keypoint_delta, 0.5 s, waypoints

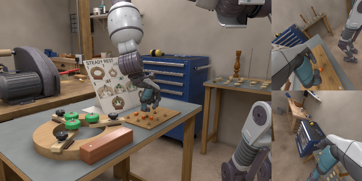R 533 -200 1516, 0 100 0, -5 0 100, 119, tips 21 -14 152, 30 130 154, 6 130 155. L 66 320 913, -1 100 0, -60 0 -80, 14, tips 24 -34 133, 26 -82 135, 9 -54 93. Base. Camera 373, 0 24 97, 100 0 0

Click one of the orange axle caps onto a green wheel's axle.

R500500500m500500500 L502542503501500500502500500t500500500i500500500m500500500 B500500500
